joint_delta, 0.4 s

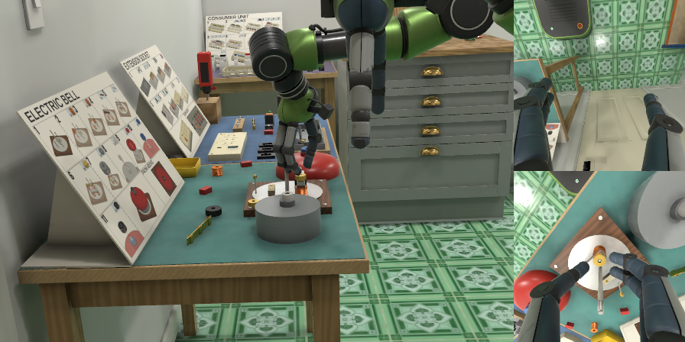R joints -5 9 77 -30 -114 -51, 472 -236 906, 0 0 -100, 64 77 0, 28, tips 0 -23 146, 12 22 146, -12 22 146. L joints 0 -4 129 -43 -110 -120, 411 290 1115, 0 0 -100, 17 98 0, 126, tips 0 75 145, 12 -74 147, -12 -74 147. Torso joints 809. Base. Camera 489 917 1255, 6 -95 -30, -100 -4 -6

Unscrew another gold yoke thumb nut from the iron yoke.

R506511462527504557501t500500500i500500500m500500500 B500500500
